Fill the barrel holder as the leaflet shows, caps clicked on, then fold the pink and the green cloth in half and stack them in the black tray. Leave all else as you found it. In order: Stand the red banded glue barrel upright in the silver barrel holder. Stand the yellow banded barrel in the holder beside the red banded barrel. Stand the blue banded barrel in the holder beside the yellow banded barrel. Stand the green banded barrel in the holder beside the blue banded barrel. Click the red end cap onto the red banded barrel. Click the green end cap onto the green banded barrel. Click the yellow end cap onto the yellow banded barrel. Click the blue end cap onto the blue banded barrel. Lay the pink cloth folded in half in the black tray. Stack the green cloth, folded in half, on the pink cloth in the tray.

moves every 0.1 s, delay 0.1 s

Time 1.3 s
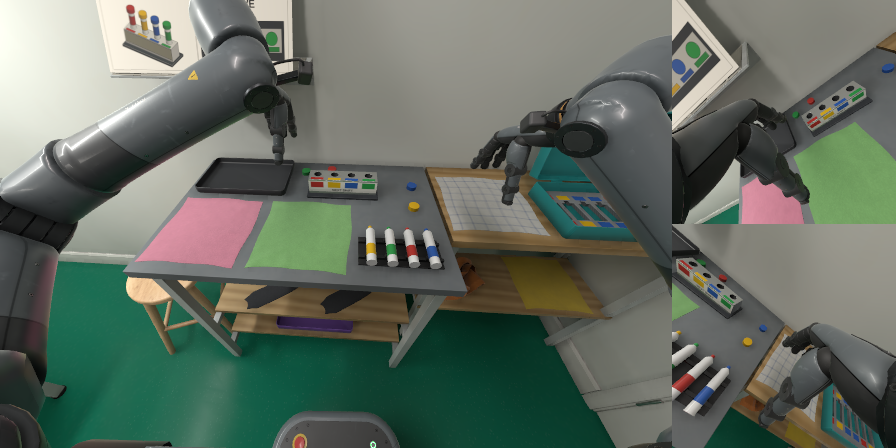C546 R576568345500600500502500600096t517487622i529606624m506607625r482607621e617575261 L469560364500600501499501400096t517513622i529394623m506393625r482393621e399552296 E501546

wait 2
Rr501490501
Rr504458495
Rr505437468
Rr504449449
Rr501477454
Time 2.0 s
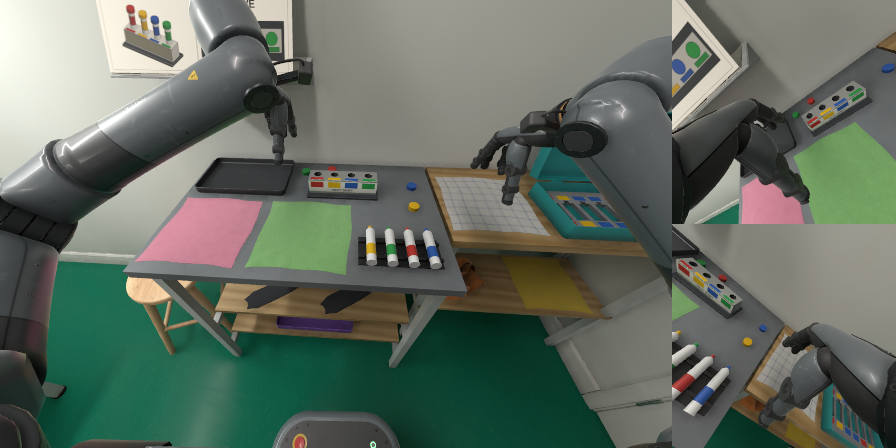C546 R576568345500600500502500600096t517487622i529606624m506607625r486563614e617575261 L469560364500600501499501400096t517513622i529394623m506393625r482393621e399552296 E501546

hold
Rr500500492
hold
hold
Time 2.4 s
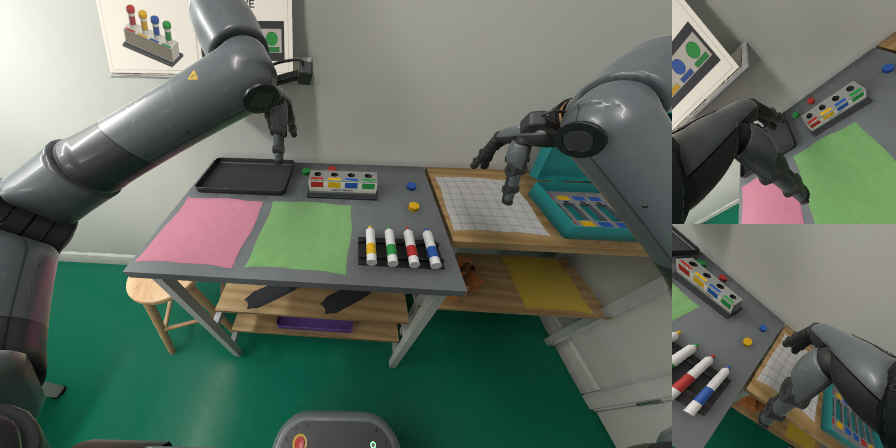C546 R576568345500600500502500600096t517487622i529606624m506607625r487540568e617575261 L469560364500600501499501400096t517513622i529394623m506393625r482393621e399552296 E501546

Lr501511501
Lr504542495
Lr505563468
Lr504551450
Lr501524457
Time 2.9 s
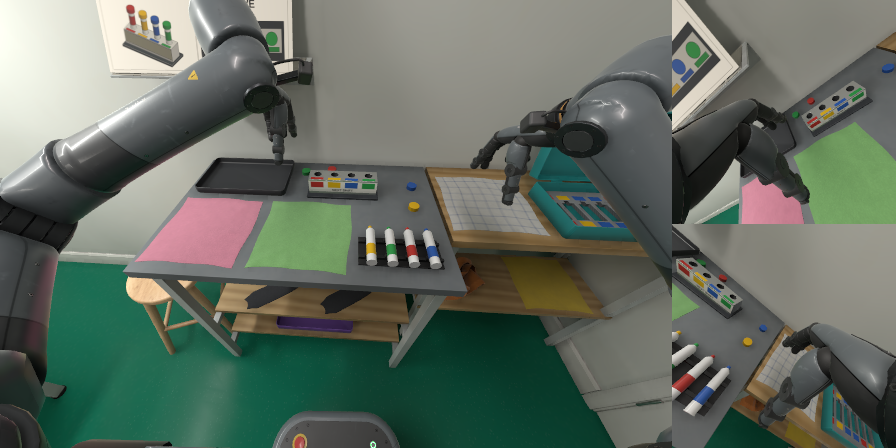C546 R576568345500600500502500600096t517487622i529606624m506607625r487540567e617575261 L469560364500600501499501400096t517513622i529394623m506393625r486437614e399552296 E501546

hold
Lr500501493
Lr500499495
R500498500 L500498500
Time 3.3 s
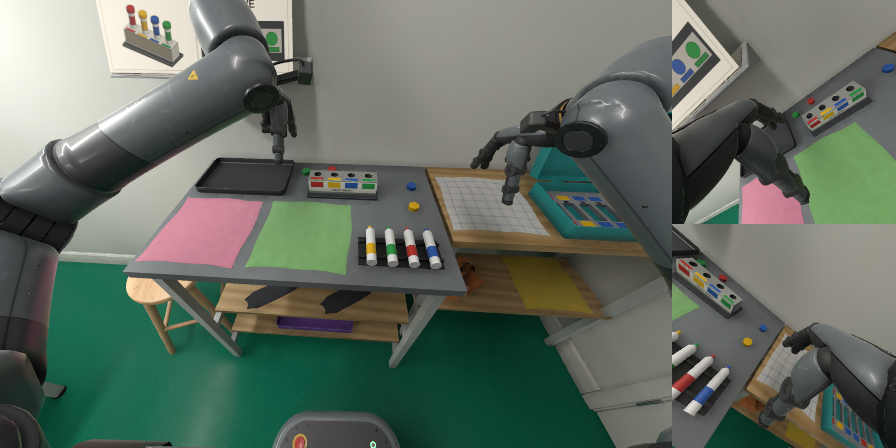C546 R576568345500600500502500600096t517487622i529606624m506607625r487540567e617575261 L469560364500600501499501400096t517513622i529394623m506393625r487461571e399552296 E501546

R500493500e500493500 L500493500e500493500
R500486500e500485499 L500485500e500485500
R500479499e500479499 L500479499e500479500
R500474499e500476501 L500475499e500476500
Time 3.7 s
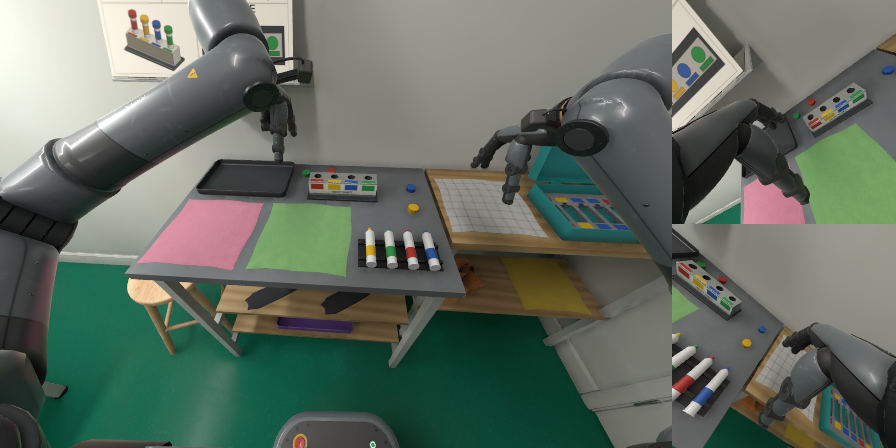C546 R576568345500600500502500600096t517487622i529606624m506607625r487540567e617575261 L469559364500600500499500400096t517513622i529394623m506393625r487460567e399552296 E501546

R500472500e500475503 L500472500e501475501
R500476500e500478502 L500475500e501478501
R500481500e500481500 L500481500e500481500
R500481500e500481499 L500482500e500482500
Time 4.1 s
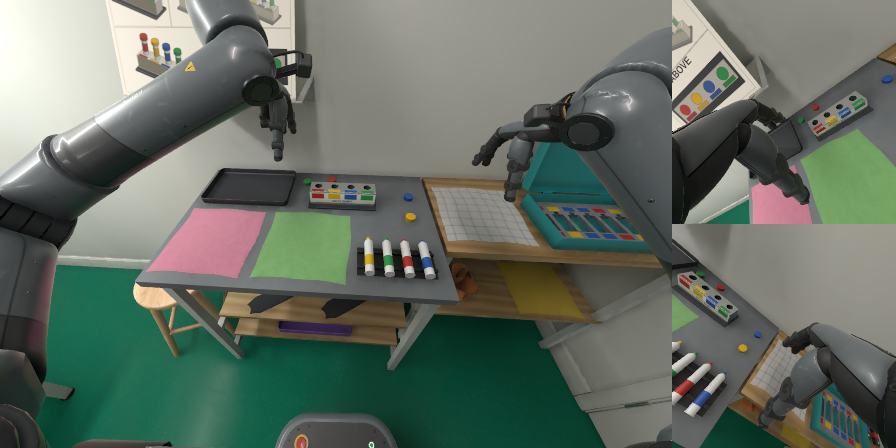C546 R576566345500600500502500600096t517487622i529606624m506607625r487540567e617574262 L469557364500600501499501400096t517513622i529394623m506393625r487460567e399551297 E501546

R500479500e500479500 L500479500e500480500
R500480500e500480500 L500479500e500479500
R500480500e500481500 L500480500e499480500
R500481500e500481500 L500481500e499481500
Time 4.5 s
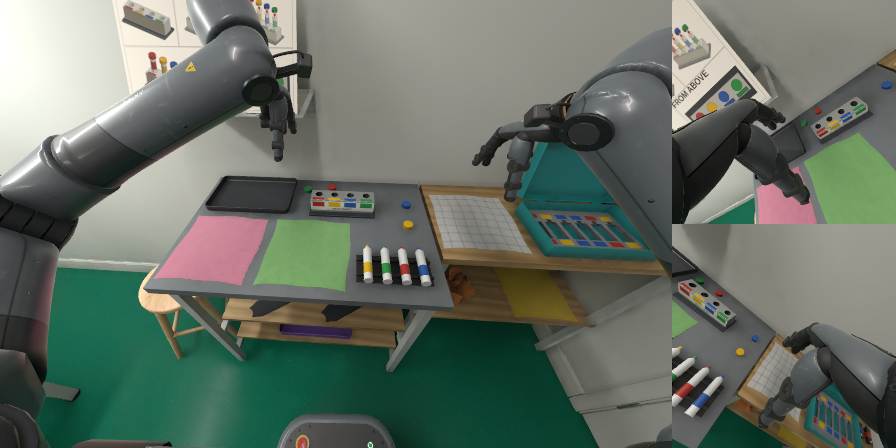C546 R576566345500600500502500600096t517487622i529606624m506607625r487540567e617574262 L469558364500600501499501400096t517513622i529394623m506393625r487460567e399551297 E501546

R500482500e500481499 L500482500e499482500
R500483500e500481498 L500483499e499482499
R499486499e500483497 L500487499e498483499
R499493499 L500493500
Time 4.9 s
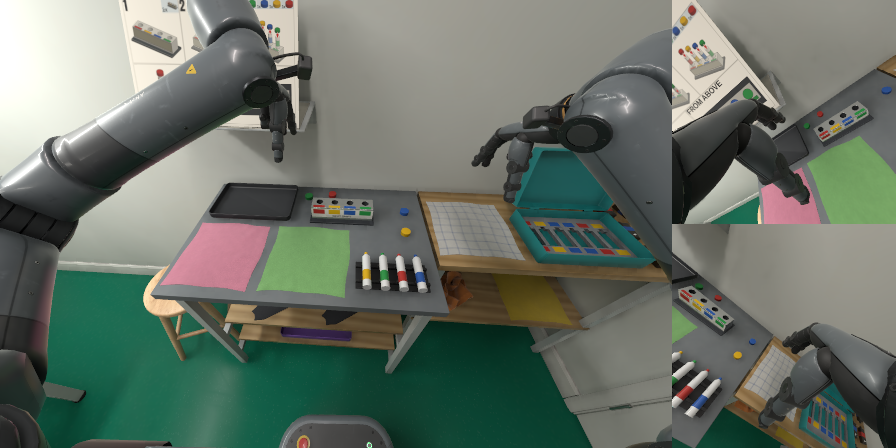C546 R576567345500600500502500600096t517487622i529606624m506607625r487540567e617575262 L469559364500600501499501400096t517513622i529394623m506393625r487460567e399552296 E501546

hold
hold
hold
hold
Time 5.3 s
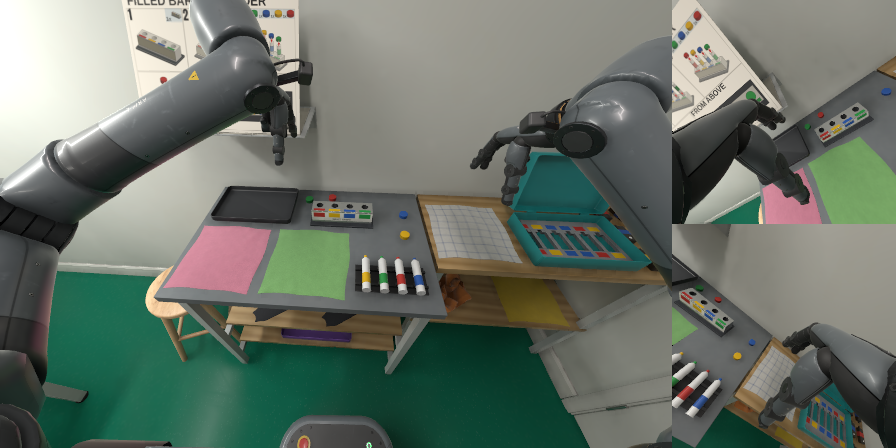C546 R576568345500600500502500600096t517487622i529606623m506607625r487540567e617575261 L469560364500600501499501400096t517513622i529394623m506393625r487460567e399552296 E501546

R500512499t500501500i500499500m500499500 L495512496t500499500i500501500m500501500
R500527499t500506502i499494501m500493500 L489526493t500494502i499506501m500507500
R499539499t500512502i499489501m500488500 L484538491t500488502i499511501m500512500
R498547499t500514502i499486501m500488500 L482544490t500486501i499514501m500512500
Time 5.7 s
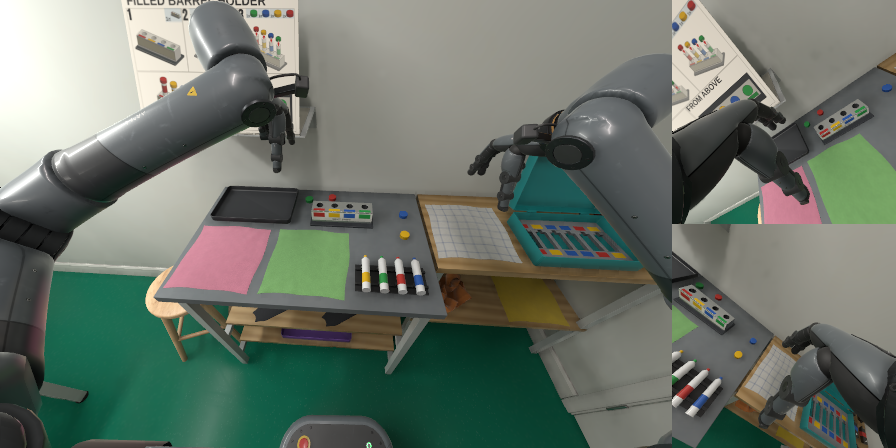C546 R576574345500600500502500600096t517488622i529603624m506605625r487540567e617578259 L467565363500600501499501400096t517512622i529397624m506395625r487460567e396555294 E501546

R498551499t500511500i499488500m500488500 L482548489t500489500i499512500m500512500
R498550499t500509499i499489500m500488500 L482549489t500491499i499511500m500512500e480515474
R498550499t500508499i499489500m500488500 L481549489t500489500i499511500m500512500e481512473
R498551499t500510500i500495500m500494500 L481548488t500495500i500502500m500501500e483512473
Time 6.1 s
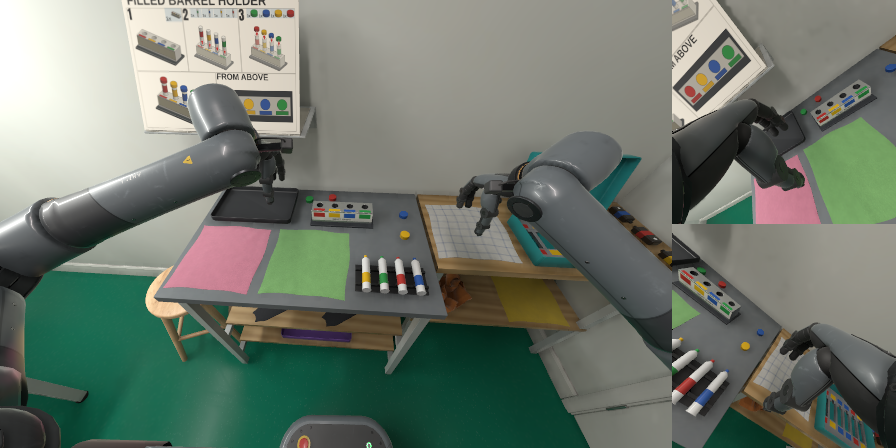C546 R576596345500600500502500600067t517504624i527587625m506589625r487540567e617587249 L459586359500600501499501400067t517496624i527413625m506411625r487460567e387563283 E501546

R499551498t500505500i500495500m500495500 L481548488t500485499i500506499m500505499r500500498e485510474
R499548499t500504500m500497500 L482548489t500497500i500503500m500504500r500500499
R499540499t500501500i500499500m500498500 L482549489t500498500r500500501
R499529499t500511499i500494499m500494499r500500498 L482547489t500493500i500505500m500504500r500499500
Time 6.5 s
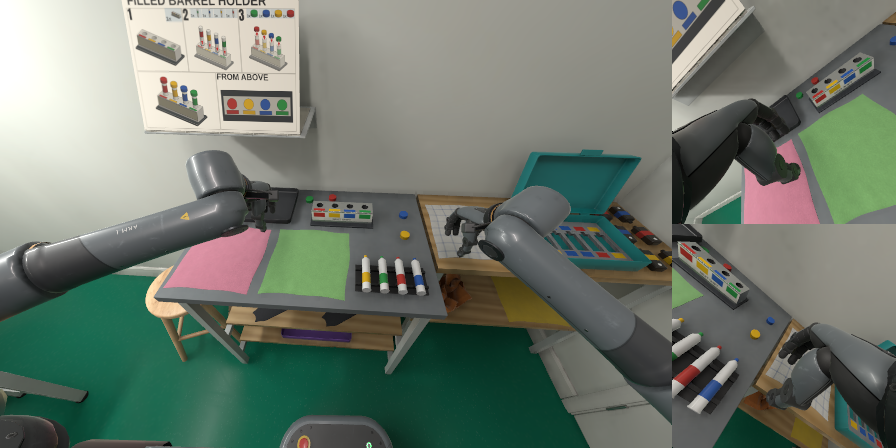C546 R575617345500600500502500600051t517512624i527580625m506581625r487540567e614593242 L451607354500600501499501400048t517484623i527420624m506419624r487460566e380568271 E501546

R499515500501500500500t500501500i500499500m500499500r500500499 L485538491t500501500i500501500m500501500r500500501
Ri500501500 L489528493500499500500i500499500
R501500500t500496500r500500501 L494515496t500504500
hold
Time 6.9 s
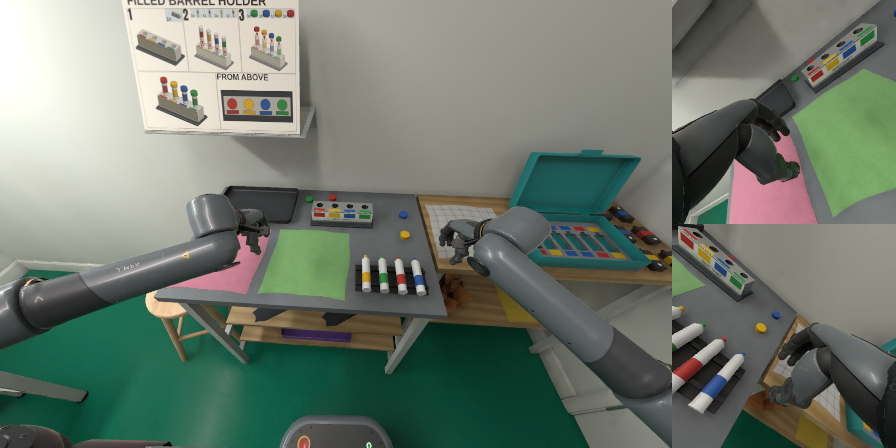C546 R575626345500600501502499600046t517516623i526578625m506578625r487540566e613596240 L445624350500600501499501400046t517484624i526422625m506421624r487460567e377572263 E501546

hold
hold
hold
B500500504
B501500511
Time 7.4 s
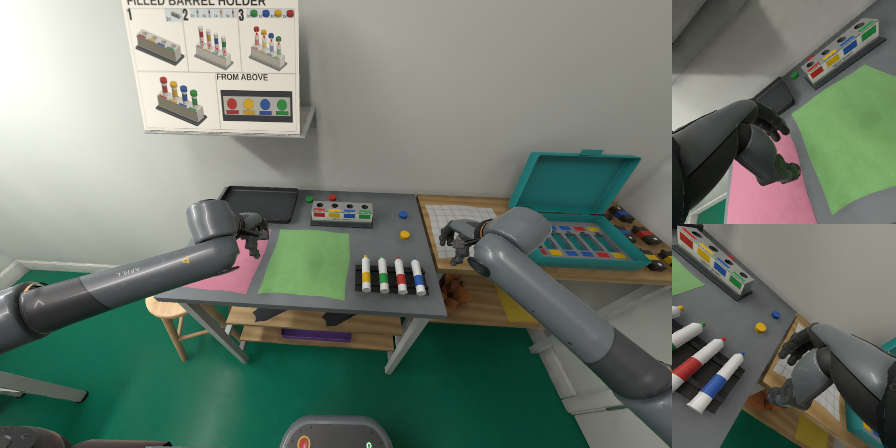C546 R575626344500600501502499600048t517514623i526579625m506579625r487540567e613596239 L444625350500600501499501400048t517485624i526421625m506421624r487460567e377572263 E501546

B501500520
B501500528
R498499500 L498500500 B502500535
R498499500 B502500541
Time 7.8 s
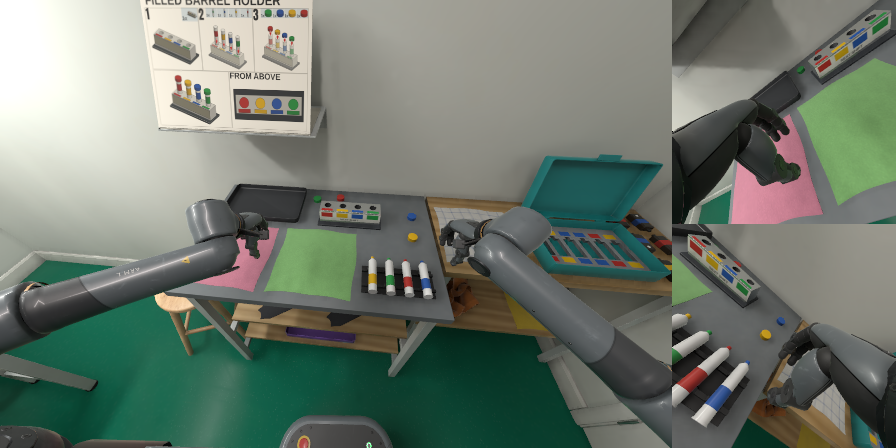C546 R575626344500600501502499600048t517514623i526579625m506579625r487540567e613596239 L444625350500600500499500400048t517485624i526421625m506421624r487460567e377572263 E501546

B502500547
B503500553
B503500559
B503500564
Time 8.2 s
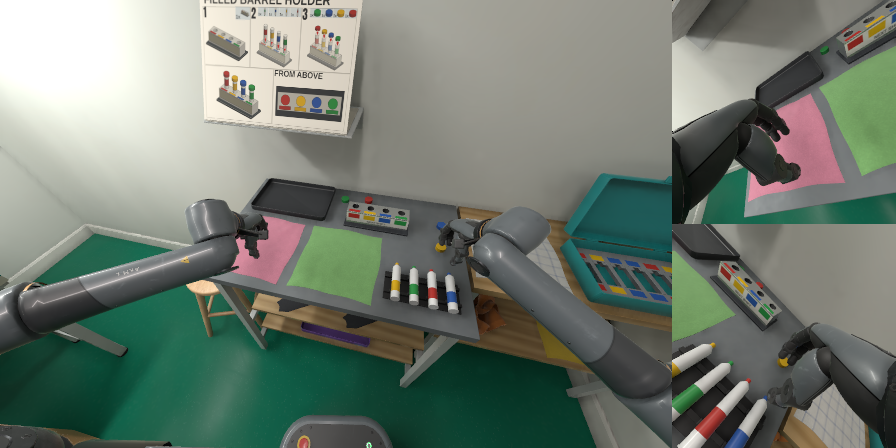C546 R575625345500600501502499600048t517514623i526579625m506579625r487540567e613596240 L444625350500600500499500400048t517485624i526421625m506421624r487460567e376572263 E501546

R499500500 L499500499 B504500569
L499500499 B504500574
B504500578
R499499500 B504500580
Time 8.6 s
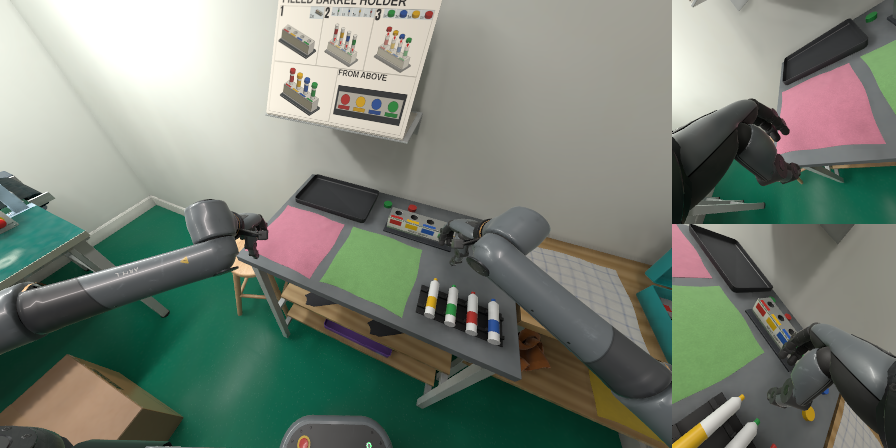C546 R575626345500600501502499600048t517514623i526579625m506579625r487540567e613596240 L444625349500600500499500400048t517485624i526421625m506421624r487460567e376572262 E501546

R499499500 B504500582
B504500583
B505500584
B505500584
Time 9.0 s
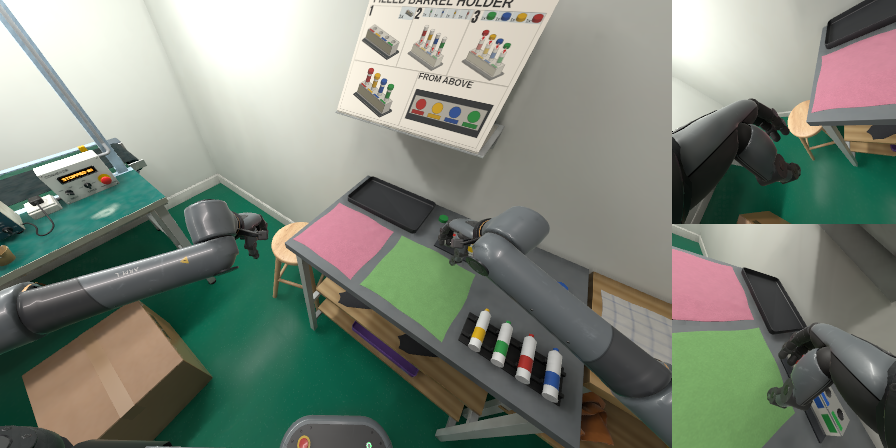C546 R574625345500600501502499600048t517514623i526579625m506579625r487540567e613596240 L444625349500600500499500400048t517485624i526421625m506421624r487460567e376572262 E501546

B504500584
B504500582
B504500580
B504500577
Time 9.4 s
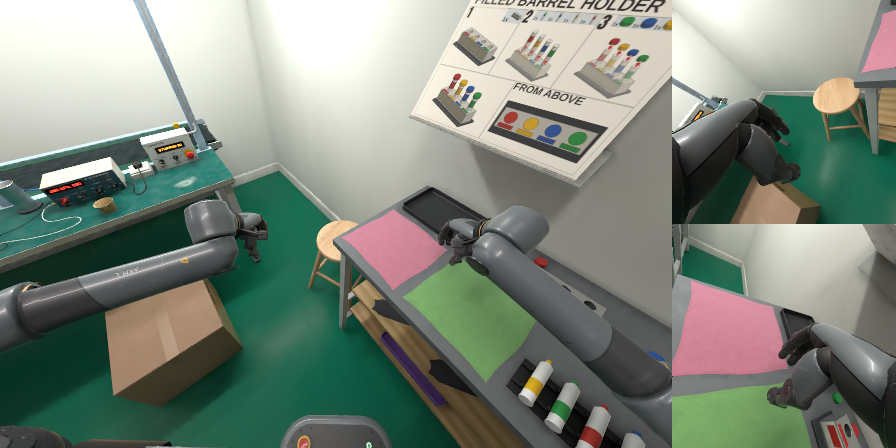C546 R574625345500600501502499600048t517514623i526579625m506579625r487540567e613596240 L444625349500600500499500400048t517485624i526421625m506421624r487460567e377572262 E501546

B504500573
B504500568
B504500563
R501500499 B503500558
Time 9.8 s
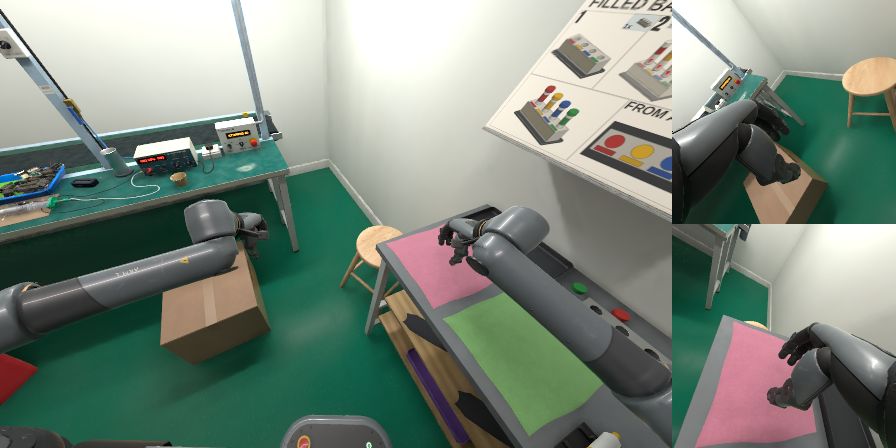C546 R574625345500600501502499600048t517514623i526579625m506579625r487540567e613596240 L444625349500600500499500400048t517485624i526421625m506421624r487460567e377572262 E501546

B503500552
B502500545
L501500500 B502500538
B502500532
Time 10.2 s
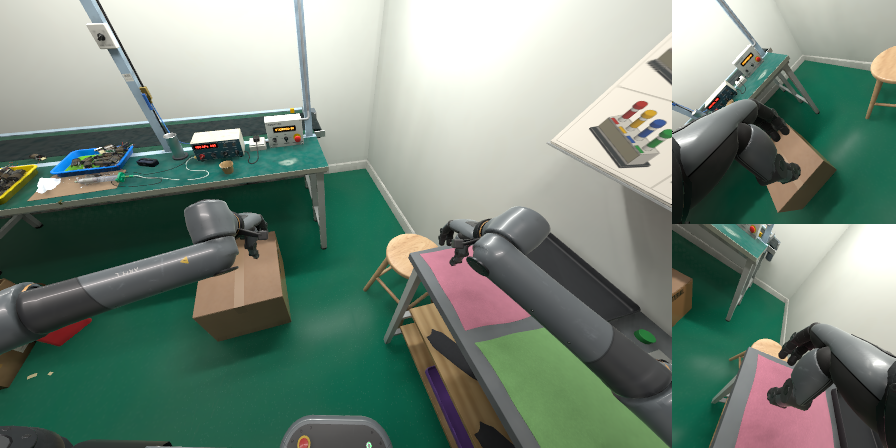C546 R575625345500600501502499600048t517514623i526579625m506579625r487540567e613596240 L444625349500600500499500400048t517485624i526421625m506421624r487460567e377572262 E501546

R501500500 B502500524
R501500500 B501500517
R502500499 L501499500 B500500509
L502499500 B502500503
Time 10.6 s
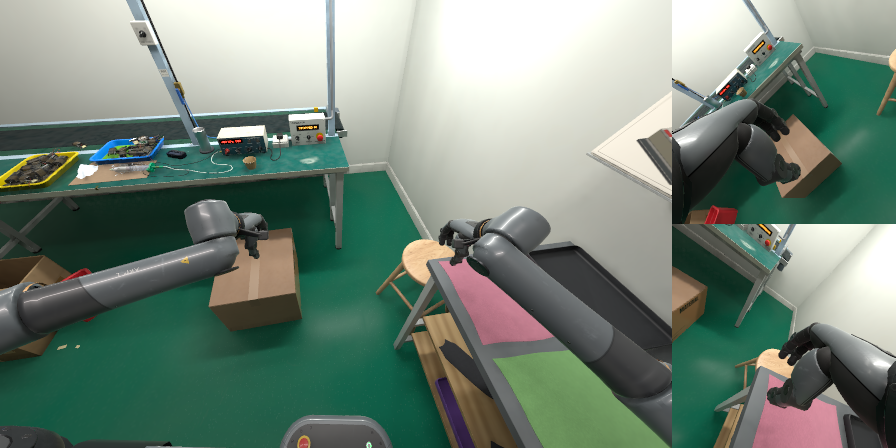C546 R575626345500600501502499600048t517514623i526579625m506579625r487540567e613596240 L444625349500600500499500400048t517485624i526421625m506421624r487460567e377572262 E501546

B510500499
B521500498
B532500499
B542500500
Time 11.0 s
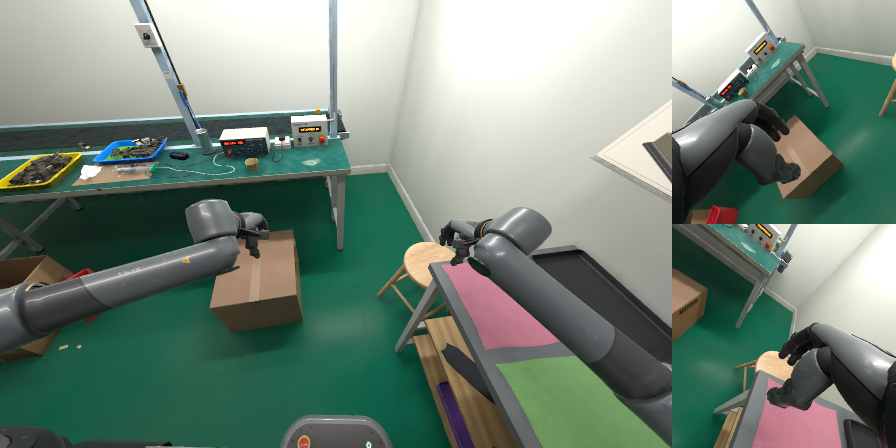C546 R575625345500600501502499600048t517514623i526579625m506579625r487540567e613596241 L444624350500600501499501400048t517485624i526421625m506421624r487460567e377572265 E501546

B551500501
B558500501
B562500500
B565500500
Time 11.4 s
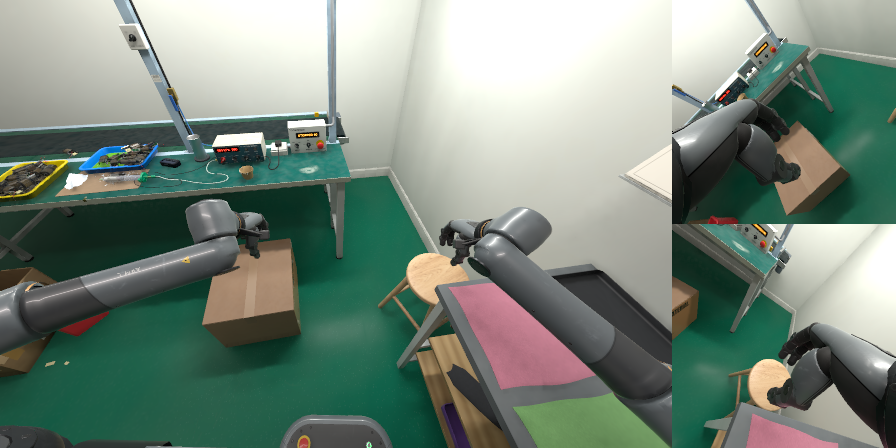C546 R575625345500600501502499600048t517514623i526579625m506579625r487540567e613596240 L444625350500600501499501400048t517485624i526421625m506421624r487460567e377572263 E501546

B566500500
B564500499
B559500499
B553500499
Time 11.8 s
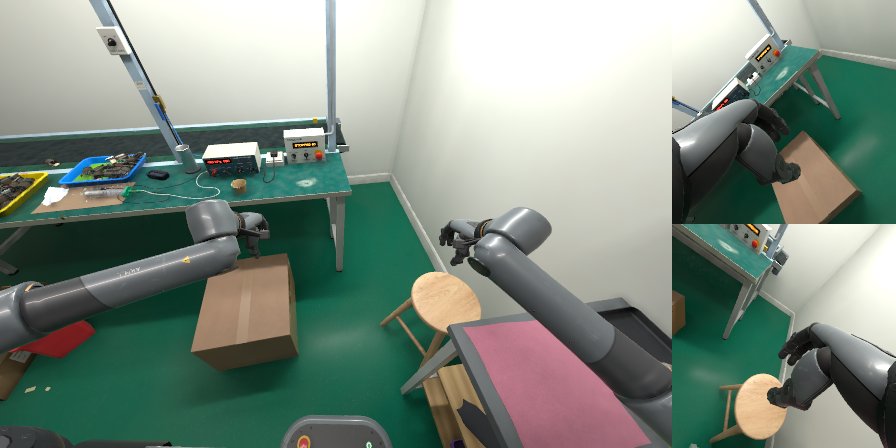C546 R575626344500600501502499600048t517514623i526579625m506579625r487540567e613596239 L444625349500600500499500400048t517485624i526421625m506421624r487460567e377572262 E501546

B546500499
B538500499
B527500500
B515500500
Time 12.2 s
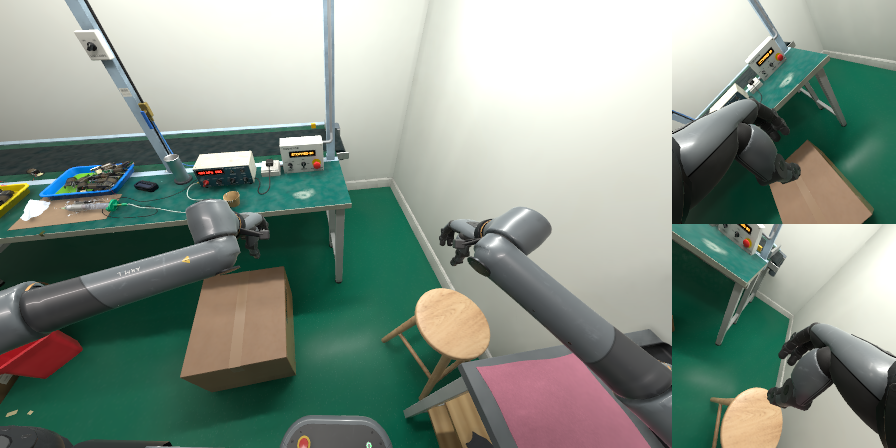C546 R575626344500600500502500600048t517514623i526579625m506579625r487540567e613596239 L444625349500600500499500400048t517485624i526421625m506421624r487460567e377572262 E501546

B505500499
B500500494
B499500486
R500500500 B499500477
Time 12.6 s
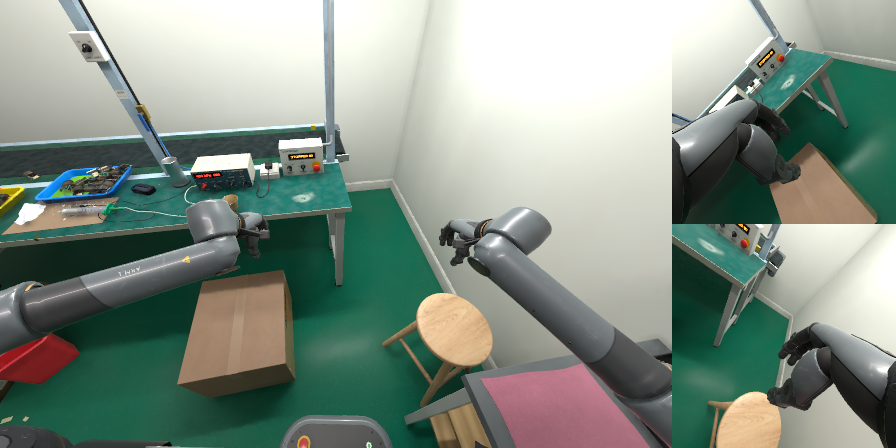C546 R575625344500600501502499600048t517514623i526579625m506579625r487540567e613596240 L444625350500600500499500400048t517485624i526421625m506421624r487460567e377572263 E501546

R501501501 L501501502 B500500470
B500500463
B500500457
B500500451
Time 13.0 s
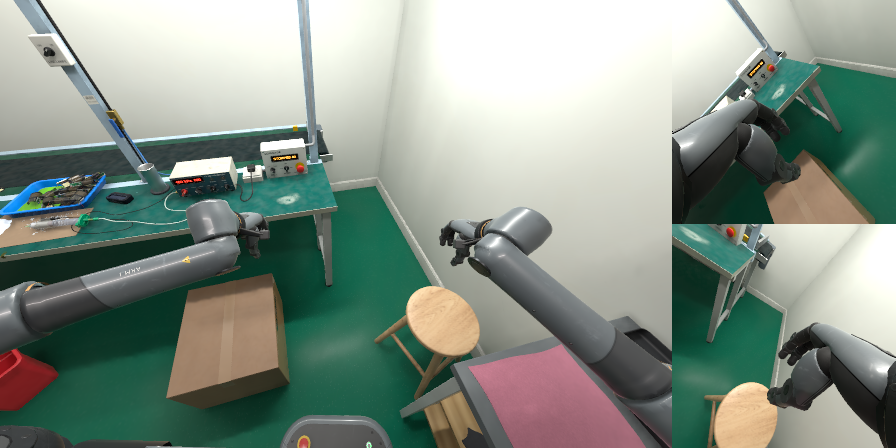C546 R575625344500600501502499600048t517514623i526579625m506579625r487540567e613596239 L444625350500600500499500400048t517485624i526421625m506421624r487460567e377572263 E501546

R501500499 B500500446
L501500501 B500500440
B500500435
B499500430
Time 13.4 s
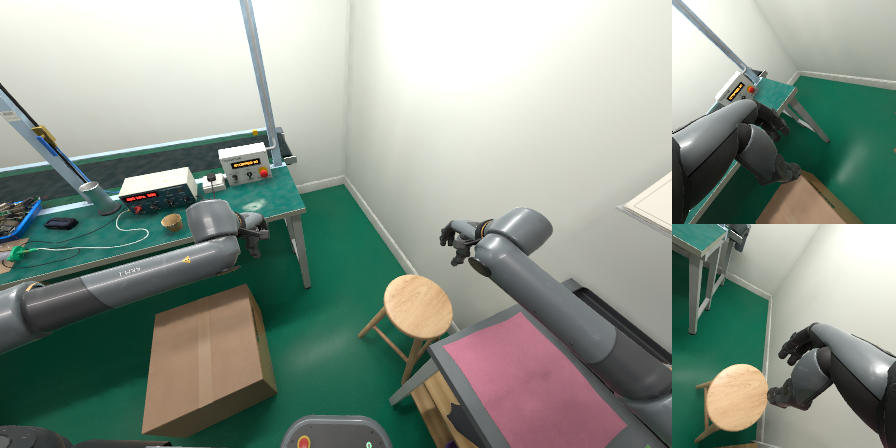C546 R575625344500600501502499600048t517514623i526579625m506579625r487540567e613596239 L445625350500600500499500400048t517485624i526421625m506421624r487460567e377572263 E501546

B499500426
L501499499500501500500 B500500423
R501500499500501500500 B500500420
B499500418
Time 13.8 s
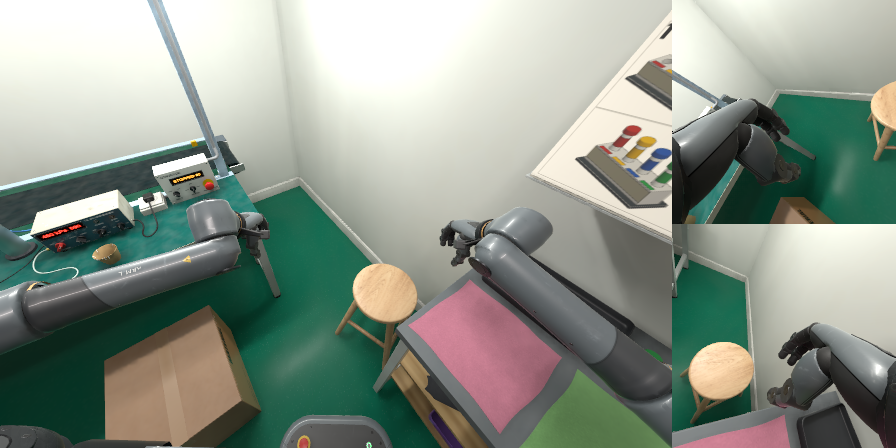C546 R575625344500600501502499600048t517514623i526579625m506579625r487540567e613596239 L445625350500600500499500400048t517485624i526421625m506421624r487460567e377572264 E501546

R500500500 B499500416
B500500416
B500500416
B499500416
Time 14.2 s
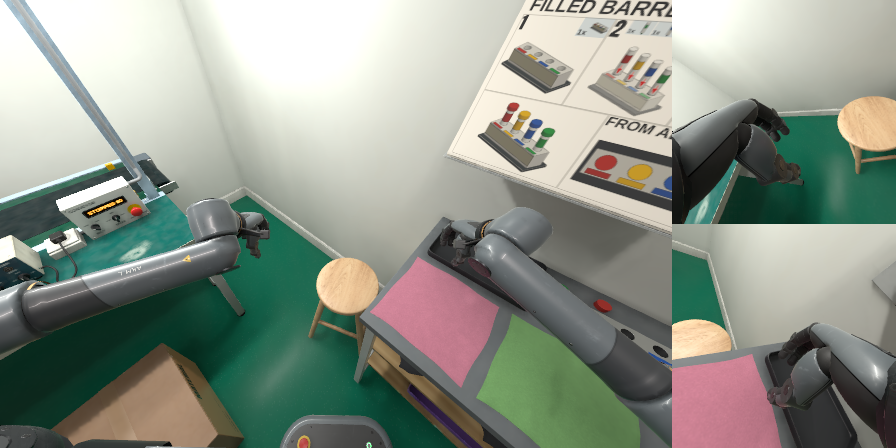C546 R576625344500600501503499600048t517514623i526579625m506579625r487540567e613596239 L445625350500600500498500400048t517485624i526421625m506421624r487460567e377572263 E501546

B499500418
B500500420
B500500423
B500500426
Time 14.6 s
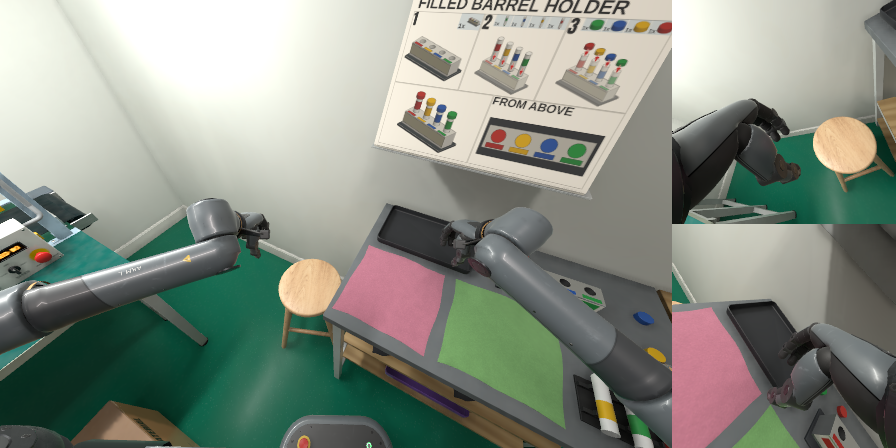C546 R576626344500600501503499600048t517514623i526579625m506579625r487540567e613596239 L445625350500600500498500400048t517485624i526421625m506421624r487460567e377572263 E501546

B499500431
B499500436
L499500499 B500500441
R499499500 B500500446
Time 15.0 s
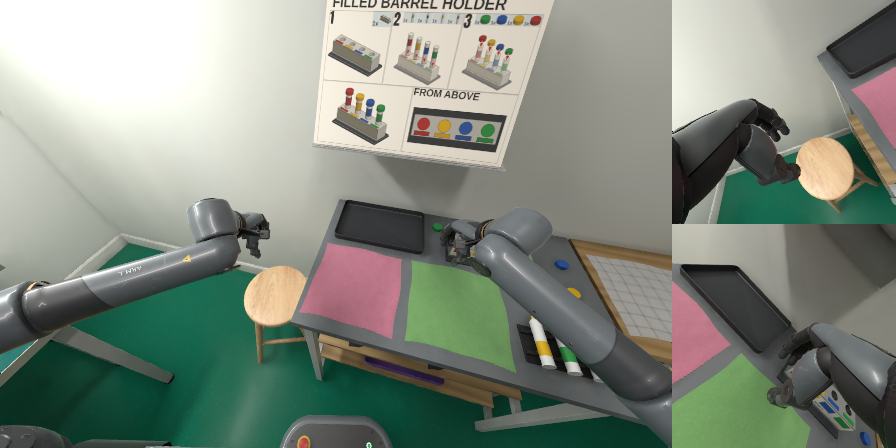C546 R575626344500600501503499600048t517514623i526579625m506579625r487540567e613596239 L445625350500600500499500400048t517485624i526421625m506421624r487460567e377572263 E501546

B500500453
B500500460
B500500467
R499500500 L499500499 B499500473
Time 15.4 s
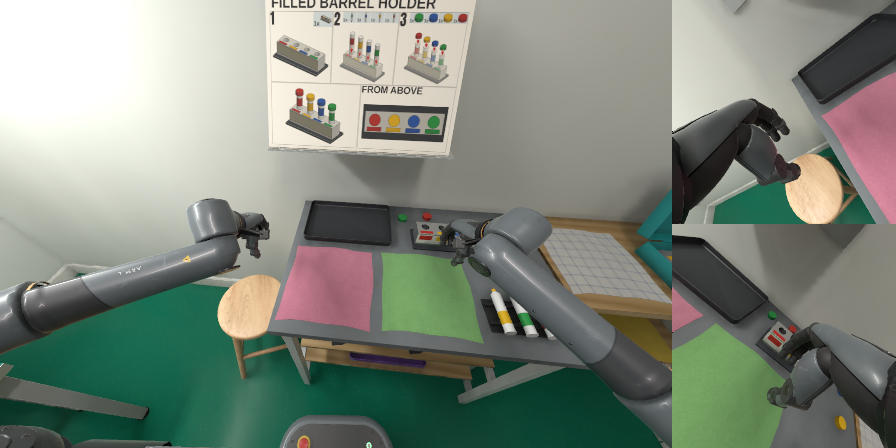C546 R575625344500600501503499600048t517514623i526579625m506579625r487540567e613596239 L445625350500600500499500400048t517485624i526421625m506421624r487460567e377572263 E501546

R499500500500499500500 L499500499500499500500 B500500480
B500500488
R499500501 L499500500
hold
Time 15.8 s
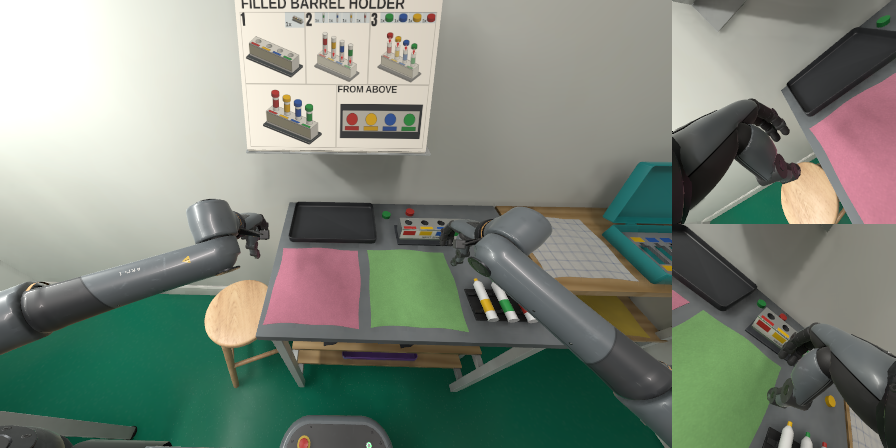C546 R575625344500600501502499600048t517514623i526579625m506579625r487540567e613596239 L444625350500600500499500400048t517485624i526421625m506421624r487460567e377572263 E501546

hold
hold
hold
hold
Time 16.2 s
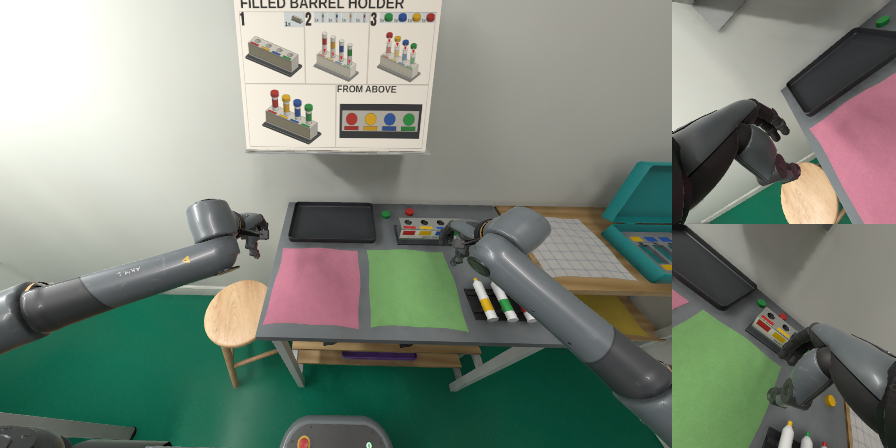C546 R575626345500600501502499600048t517514623i526579625m506579625r487540567e613596240 L444625350500600500499500400048t517485624i526421625m506421624r487460567e377572263 E501546

E492502
E469507
E440514
E420519
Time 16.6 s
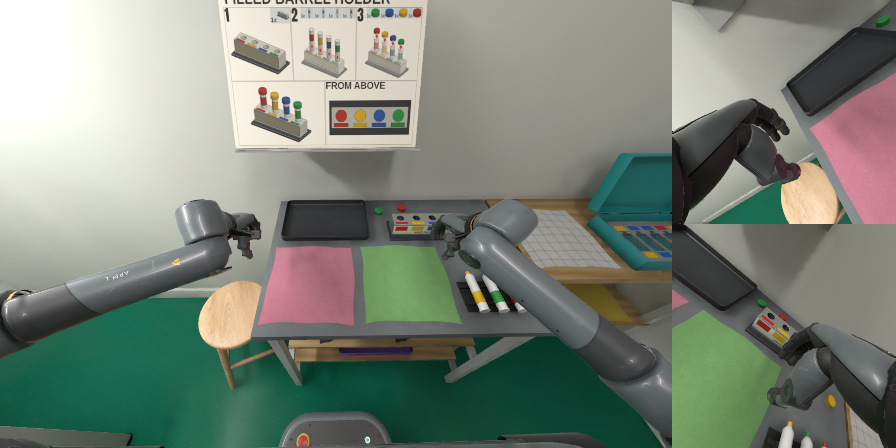C547 R567625350500600501495499600048t517514623i526579625m506579625r487540567e612596248 L436625346500600500506500400048t517485624i526421625m506421624r487460567e375572255 E497547

E420518
E443513
hold
hold
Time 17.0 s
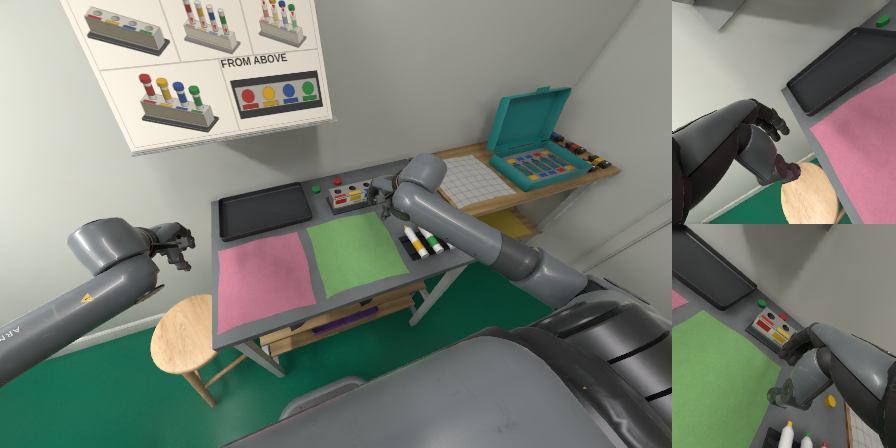C551 R527624366500600501465499594048t517514623i526579625m506579625r487540567e600594282 L403623323500600500536500407048t517485624i526421625m506421624r487460567e372570217 E479551

hold
hold
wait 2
R506500499501496500500t500502500i500498500m500498500
R512501497502491499500t500505500i500495500m500495500
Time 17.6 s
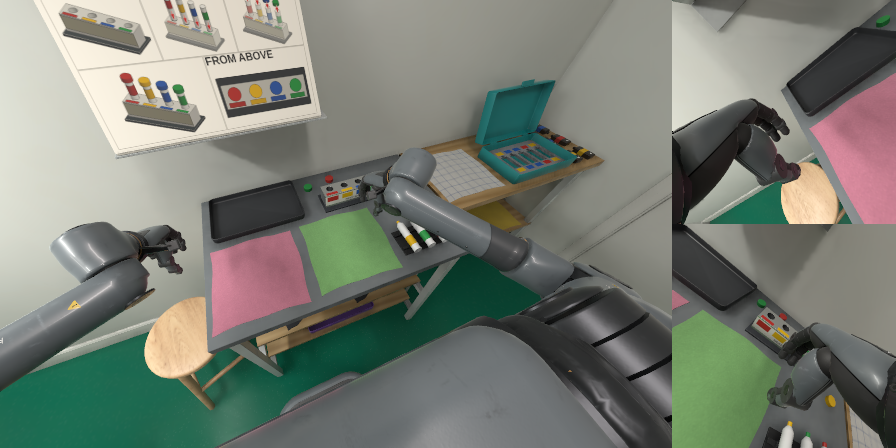C551 R523624367500600501463499593048t517514623i526579625m506579625r487540567e599594285 L401623320500600500538500408048t517485624i526421625m506421624r487460567e373570214 E478551

R518502495503486498500t500505500m500495500
R521502495504484498500t500505500i500495500m500495500
R523502495504483499500i500496500m500496500
R523502495504483498500t500503500
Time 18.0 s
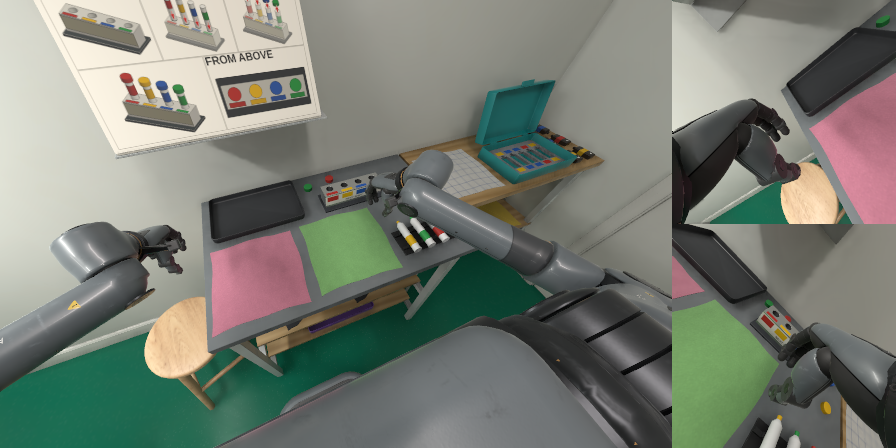C551 R530624365502600505446497584038t517519623i526574625m506574625r487540567e606589279 L401623320500600500538500408048t517485624i526421625m506421624r487460567e373570214 E478551

R523502496504483498500t500506499i500497499m500497499r500500499
R523503496504483498500t500501500i500499500m500499500r500501500
R523503495504483498500t500503500i500498500m500498500
R523502495504483498500t501509499i500495500m500495499r500500498
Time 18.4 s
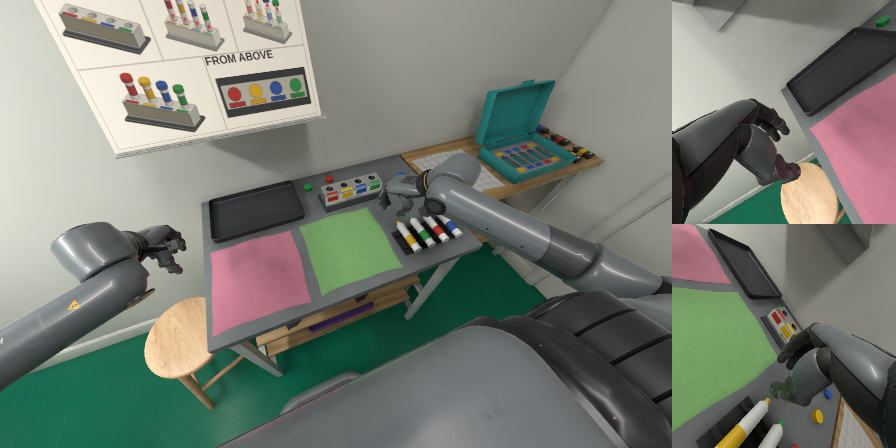C551 R540625363502599512426493567030t517524623i526570624m506570624r487540566e612580271 L401623320500600500538500408048t517485624i526421625m506421624r487460567e373570214 E478551

R523502495504483498500t500499500i500501500m500501500r500499500
R523502495504482498500
R523502496504482498500r500500501
R523502496504483497500
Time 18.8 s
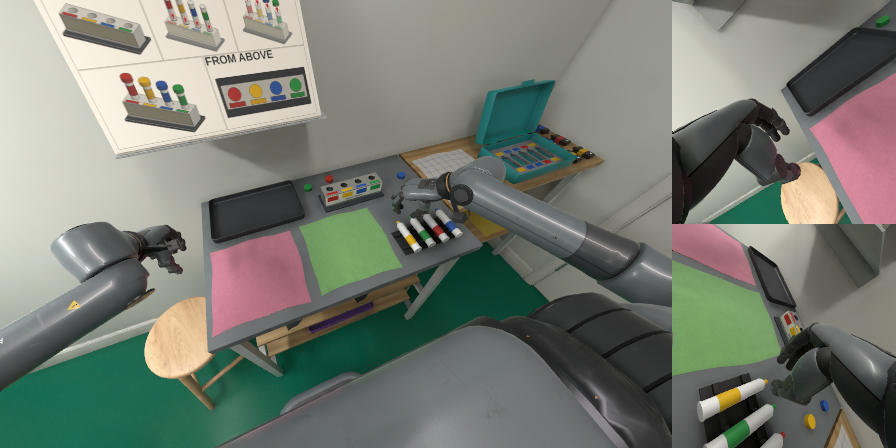C551 R550626361501598519411492545029t517525623i526570624m506570624r487540566e616574266 L401623320500600500538500408048t517485624i526421625m506421624r487460567e373570214 E478551

R523503495504483497500
R523503495503482498500
R523502496503482498500
R523502496504483498500
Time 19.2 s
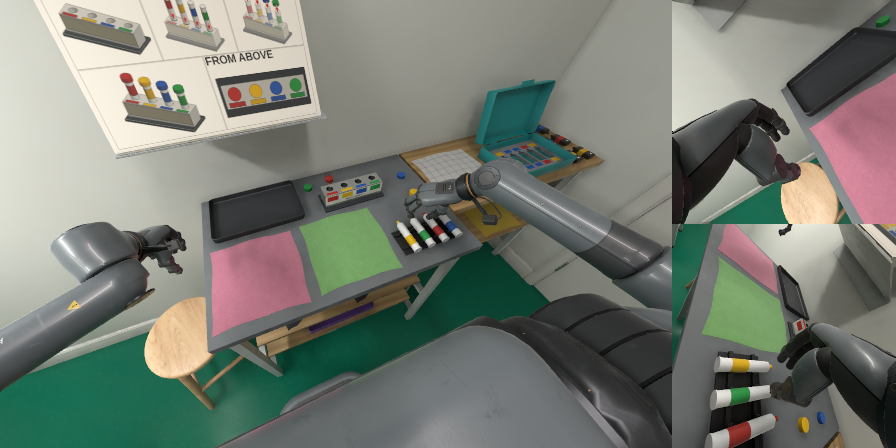C551 R560627360498597525402493519032t517523623i526571624m506571624r487540566e616574263 L401623320500600500538500408048t517485624i526421625m506421624r487460567e373570214 E478551

R523502495504483497500
R522502495504482497500
R522502496504482498500
R523503496504483498500
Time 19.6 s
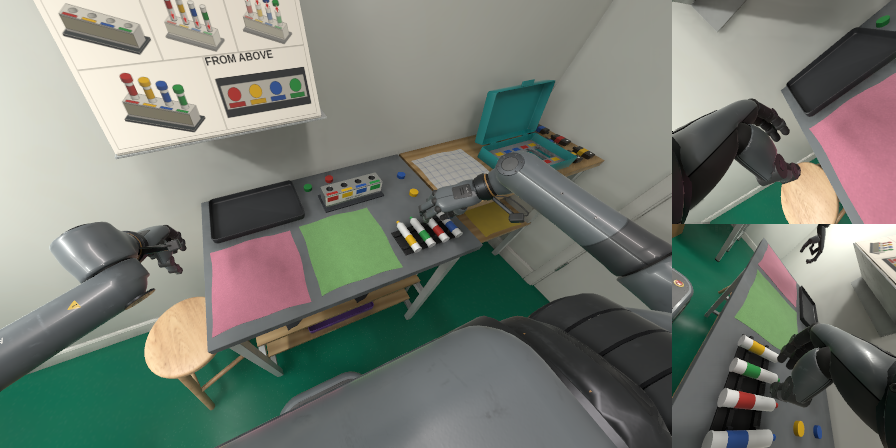C551 R570627358494595530400496493032t517523623i526571624m506571624r487540566e616576263 L401623320500600500538500408048t517485624i526421625m506421624r487460567e373570214 E478551

R522506496504484498500
R520510496503485498500
R512514497502490498500
R505516499
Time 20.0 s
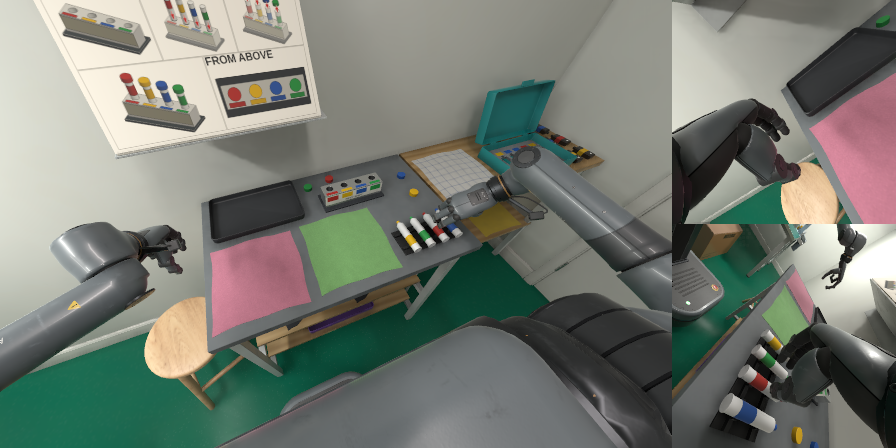C551 R579630356488593534405500468032t517523623i526571624m506571624r487540566e615577264 L401623320500600500538500408048t517485624i526421625m506421624r487460567e373570214 E478551

R501513500
R500507500500500500500
R500503500
R500502500
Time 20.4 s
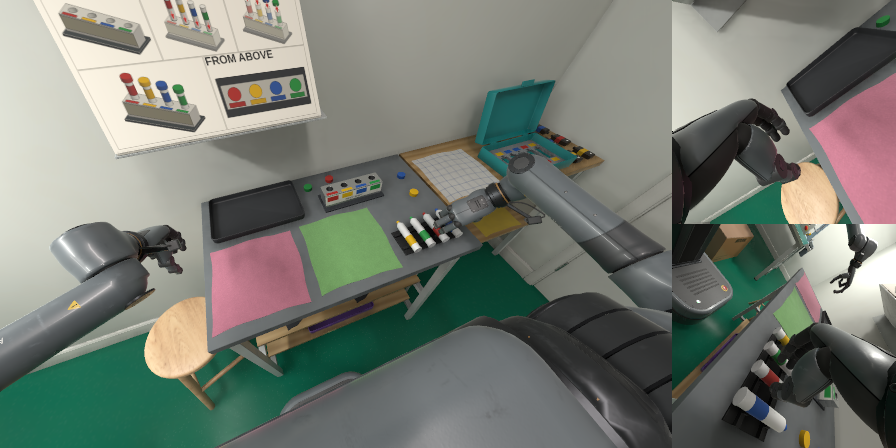C551 R581635356488593534406501465032t517523623i526571624m506571624r487540566e614579265 L401623320500600500538500408048t517485624i526421625m506421624r487460567e373570214 E478551

hold
hold
hold
R498509498500499500500
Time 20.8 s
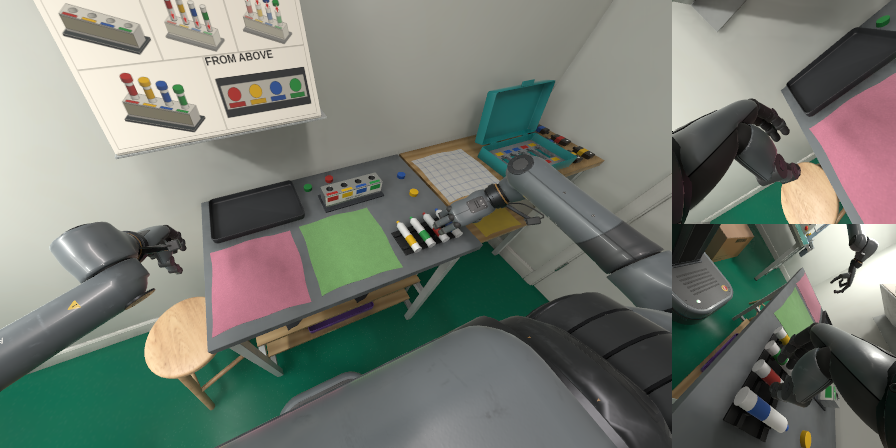C551 R581636356488593534406501465032t517523623i526571624m506571624r487540566e614579265 L401623320500600500538500408048t517485624i526421625m506421624r487460567e373570214 E478551

R496518498500498501500t500502500i500498500m500498500e498505501
R497520499t500504500i500496500m500495500e497506502
R499517499i500496500e497505501
R499510499t500503500i500496500m500495500
